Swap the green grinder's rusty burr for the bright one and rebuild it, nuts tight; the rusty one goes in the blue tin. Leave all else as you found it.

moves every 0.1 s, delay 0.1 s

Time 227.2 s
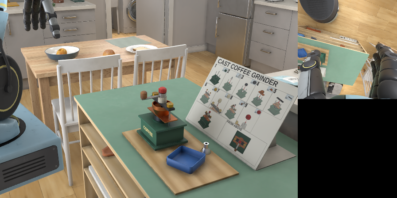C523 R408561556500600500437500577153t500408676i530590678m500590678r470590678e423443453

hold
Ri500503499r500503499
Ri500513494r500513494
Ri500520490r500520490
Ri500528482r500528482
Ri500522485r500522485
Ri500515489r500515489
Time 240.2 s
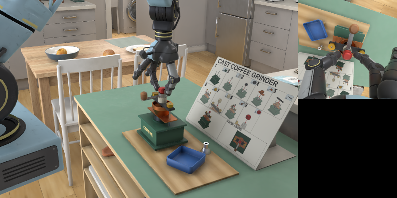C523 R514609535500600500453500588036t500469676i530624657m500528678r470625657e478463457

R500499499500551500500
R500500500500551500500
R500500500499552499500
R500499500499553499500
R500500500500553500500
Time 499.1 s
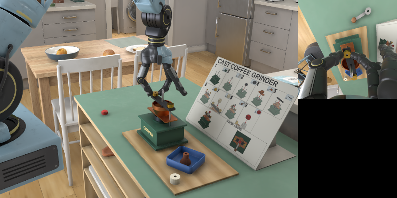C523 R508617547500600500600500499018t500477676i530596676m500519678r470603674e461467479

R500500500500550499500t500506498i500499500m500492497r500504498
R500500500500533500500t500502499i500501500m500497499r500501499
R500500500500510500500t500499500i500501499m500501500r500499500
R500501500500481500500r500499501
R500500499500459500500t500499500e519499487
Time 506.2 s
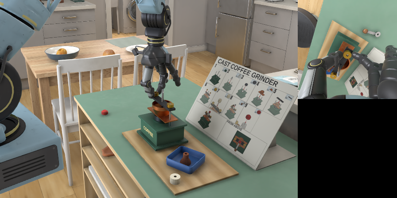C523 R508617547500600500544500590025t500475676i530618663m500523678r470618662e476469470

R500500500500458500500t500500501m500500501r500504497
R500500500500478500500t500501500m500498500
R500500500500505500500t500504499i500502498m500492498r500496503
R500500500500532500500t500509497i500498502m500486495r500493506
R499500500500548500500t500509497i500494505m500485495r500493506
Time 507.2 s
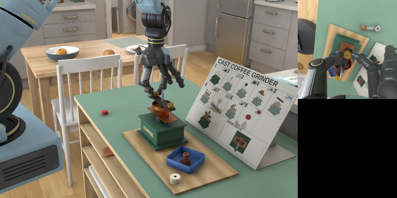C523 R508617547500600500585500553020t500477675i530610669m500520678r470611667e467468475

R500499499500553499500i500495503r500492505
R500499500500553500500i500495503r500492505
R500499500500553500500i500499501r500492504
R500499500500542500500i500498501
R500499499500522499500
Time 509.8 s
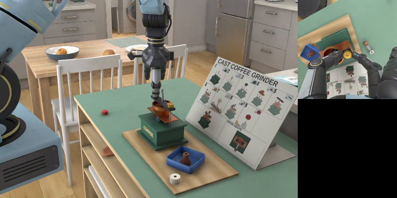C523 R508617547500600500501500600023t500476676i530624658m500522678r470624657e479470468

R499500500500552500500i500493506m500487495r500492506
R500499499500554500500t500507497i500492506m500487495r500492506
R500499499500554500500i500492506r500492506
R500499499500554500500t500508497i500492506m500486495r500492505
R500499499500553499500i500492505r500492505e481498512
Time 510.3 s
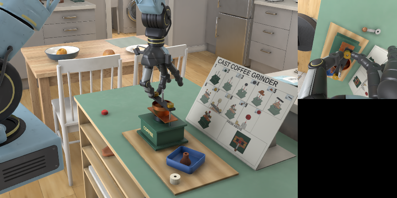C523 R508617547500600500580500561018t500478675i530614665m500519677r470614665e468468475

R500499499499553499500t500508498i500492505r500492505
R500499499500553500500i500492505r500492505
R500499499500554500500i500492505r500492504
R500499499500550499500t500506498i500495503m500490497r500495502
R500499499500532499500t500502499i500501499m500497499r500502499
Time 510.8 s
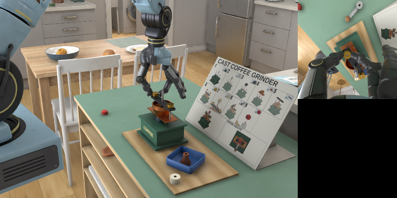C523 R508617547500600500596500471018t500478675i530602673m500519677r470601673e458468481

R499499499500510500500t500500499i500505497m500501500r500506497
R500499499500481500500t500499500
R500500500500459500500t500499500m500501500
R500500500500447500500t500499500
R500500500500446500500t500498500m500501500
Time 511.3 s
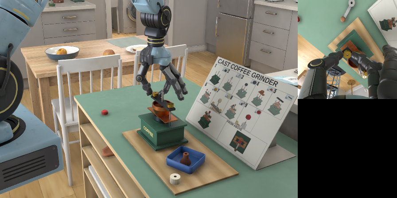C523 R508617547500600500599500488023t500476675i530606671m500522678r470606670e461468479

R500500500500446500500m500501499
R500500500500446501500
R500500500500446501500t500501500
R500500500500447501500t500501500
R499500500500447500500i500519486m500499501r500519487
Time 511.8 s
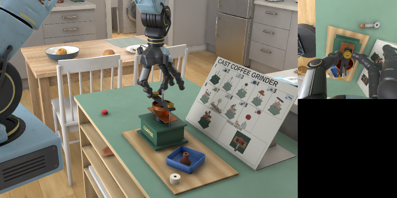C523 R508617547500600500567500574025t500475675i530606671m500523677r470606670e472468472

R500500500500447500500t500504501m500497501
R501500499500450500500i500515488
R501499500500468500500t500501500m500498500
R503499500500491500500t500505498i500499500m500493497r500499501
R505500501500519500500t500509496i500493506m500488495r500494505
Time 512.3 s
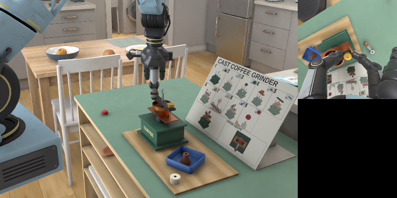C523 R506617547500600500498500600024t500474677i530624658m500521678r470624657e479470468

R505500500500541499500t500513495m500484494r500492507
R503499500500552499500t500512496i500492506m500485495r500492507e481495512
R501499499500555499500i500492506r500492506
R502499498500555499500i500492506r500492506
R502499498500555499500i500492505r500493505
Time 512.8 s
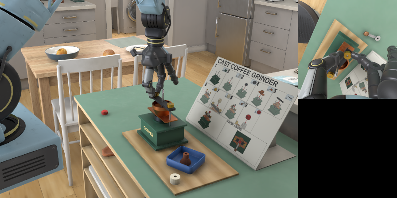C523 R507617547500600500565500576019t500478675i530613666m500520677r470614666e470468473

R501499498500555500500i500492505r500493505
R501499498500555500500i500492505r500496502
R501499498500555500500i500492505
R500499498500555499500i500492504m500484494
R500499498500552499500
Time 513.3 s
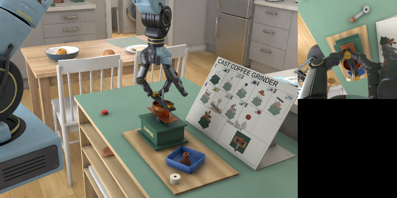C523 R508617547500600500600500491018t500478675i530602673m500520678r470603673e460468480

R500499498499534500500
R500499499499515500500t500508498i500497501r500506496
hold
R499499498
hold
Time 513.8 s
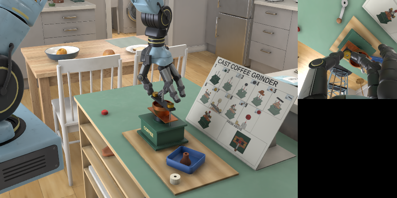C523 R508617547500600500588500453018t500478676i530596676m500519678r470602674e456468483

Rt500504499m500492498r500503498
Rt500500499i500501500m500499500r500500501
R499500499500490500500t500499500m500501500
R499500499500470500500t500499500
R500500499500453500500t500499500i500499500m500500499
R500500500500447501500t500498500i500501499m500501500r500502499e524499484
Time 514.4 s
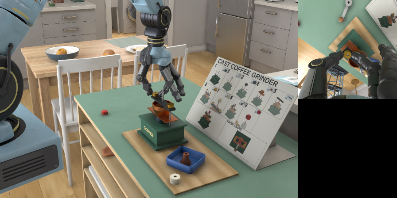C523 R508617547500600500598500479022t500477676i530597676m500522678r470601675e460468480

R500500500500446501500t500497500i500505497m500502500r500505497
R500499500500446501500
R500499500500446501500i500505497r500504497
R500500500500447501500i500513493r500509494
R500501500500447500500t500501500i500524484m500499500r500518486
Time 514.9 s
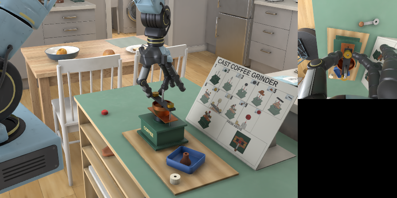C523 R508617547500600500574500568027t500474676i530601673m500524678r470605672e471468473

R500500500500447500500t500505500m500496500r500520485
R500499500500447501500t500503499i500512490m500496499
R501500500500458501500t500501500i500505496m500499500
R500500500500478501500t500501500m500499500
R499500500500505500500t500504499i500500501m500494498r500499500
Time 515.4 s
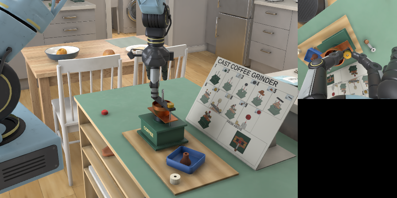C523 R508617547500600500499500600023t500476676i530624657m500522678r470624658e480470467

R500500500500532500500t500508497i500493506m500488496r500495504
R500500499500548500500t500511496m500485494r500493506
R500500500500554500500t500509497i500490508r500492506
R500499499500554499500i500493505r500492506e480496512
R500499499500554499500i500495504r500492506
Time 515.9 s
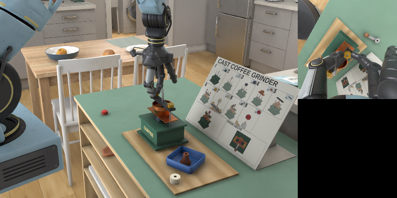C523 R508617547499600500559500581018t500478675i530613667m500520677r470616664e471468473

R500499499500553499500m500487496r500492505
R499499500500553500500i500500499r500492505
R500499500500554500500i500499500r500492505
R500500499500554500500i500498501m500486495r500492505
R500500499500553499500i500493504r500492505
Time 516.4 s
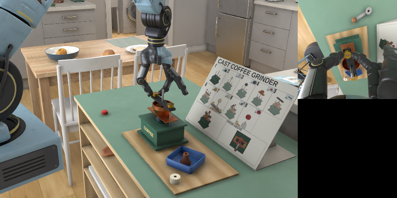C523 R508617547499600500600501498018t500478675i530608670m500520678r470605671e461468479

R500499500500542499500t500504499i500497502m500493498r500498501
R500499500500522499500t500501500i500501499m500501500r500505497
R500500499500495500500t500499500r500506496
R500500499500469500500m500501500
R500500499500452500500t500499500
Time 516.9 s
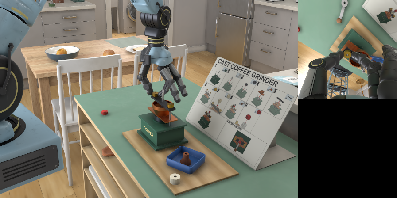C523 R508617547500600500592500461021t500477676i530606671m500522678r470605671e458468481

R500500500500446500500t500499500m500501500
R500500500500445501500t500498499m500501499
R500500501500446501500m500501499
R500499500500447500500t500499500
R500499500500447500500
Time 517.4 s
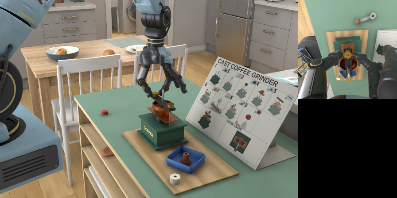C523 R508617547500600500585500552025t500475675i530607670m500523677r470606670e469468474

R500500499500446500500t500499501i500515489m500501501r500518487e525504485
R501501500500446501500t500502501i500518487m500498501r500519486
R500500499500447501500t500504501m500497501r500516488
R500499500500458500500t500504500m500495500
R500499500500478500500t500503499i500501499m500496499r500501499
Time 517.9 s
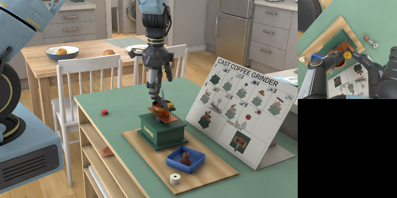C523 R507617547500600500508500600025t500475677i530624658m500522678r470624658e479470467

R504500500500506500500t500507497i500496503m500492497r500495504
R505500501500532500500t500511496i500493506m500487495r500493506
R503500501500548499500t500511496i500492506m500487495r500492506
R502500500500554499500t500510497i500492506m500486495r500492506
R502499499500555499500i500492506r500492506
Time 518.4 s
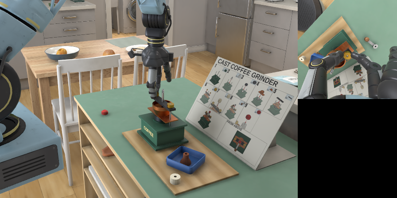C523 R507617547500600500542500591019t500478675i530617663m500520677r470617663e474469471

R502499498500555499500i500492505r500492505
R501499498500555499500i500492505r500492505
R501499498500555500500i500492505r500492505
R501499497500555500500i500492505r500492505
R501499497499555500500i500492505r500492504
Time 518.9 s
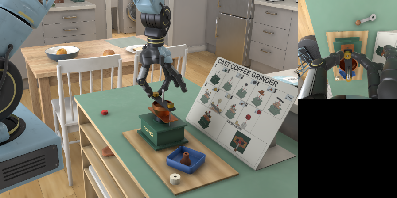C523 R508617548500600500598500519019t500478676i530606671m500520678r470606670e463468478

R500499497499555499500i500492504r500491504e479501512
R500500497500544499500
R499500497500524500500m500485495r500496503
R499499498i500497501
hold
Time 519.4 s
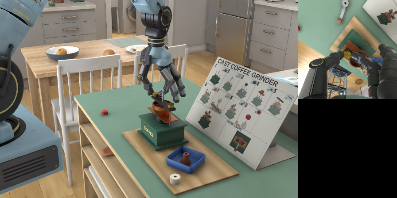C523 R508617547500600500588500453018t500478676i530597675m500520678r470596676e457468482

hold
hold
R500500500500500500500
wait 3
R499499499t500505498m500491497
R499499499500497500500t500501499m500498499
R499500499500480500500t500499500m500501500
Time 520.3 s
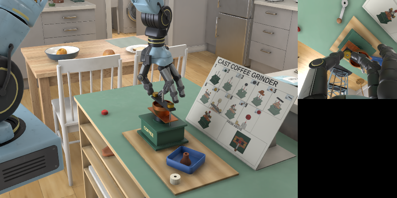C523 R508617547500600500589500454019t500478676i530595676m500520678r470595677e457468482

R499500499500460500500
R500500499500449500500t500499500
R500500500500446500500t500498500m500500499
R500500501500446500500t500497500m500502500
R500499500500446501500t500497500
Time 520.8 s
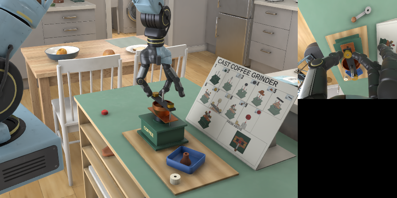C523 R508617547501600500594500535024t500476676i530595676m500523678r470595677e466468476

R500499500500447501500m500502500
R500500500500447501500i500504498m500501500r500504498
R500501500500446500500t500502500i500530481m500497500r500530480
R500500499500446500500t500505500m500495500
R500499499500450500500m500495500
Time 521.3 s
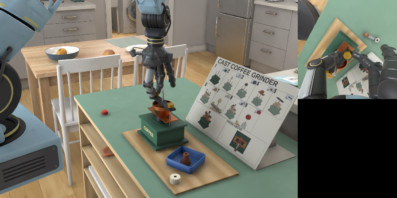C523 R508617547500600500526500597024t500475676i530617664m500522678r470617664e476469469

R500499500500468501500t500503500i500507494m500496499r500507494
R500500500500491501500t500505498i500499501m500491496r500499501
R501501500500520500500t500508496i500493506m500486494r500493506
R500500500500541500500t500509497i500493506r500492507e486497509
R500500500500552500500t500509497i500492506m500486495r500491507
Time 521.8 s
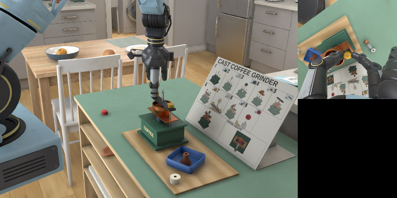C523 R507617547500600500524500597019t500478675i530619662m500520677r470619662e477470469

R501500499500554500500i500492506r500492506
R501499499500554499500i500492506r500492505
R501499498499554499500i500492505r500492505
R501500498500554500500i500493505r500492505
R501500498500554500500i500496502r500492505
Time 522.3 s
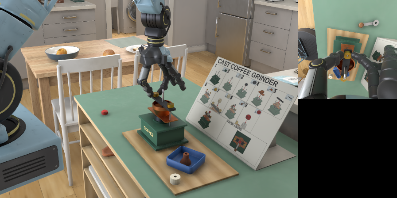C523 R508617548500600500593500536019t500479675i530607670m500521678r470607670e466468476

R500500497500554500500i500496502m500485495r500493504
R500500497499554499500i500500499
R499500499500550499500t500506498m500489496r500498501
R499500500500532500500t500502499i500506496m500497499r500502499
R500500499500510500500t500499500i500505497m500501500
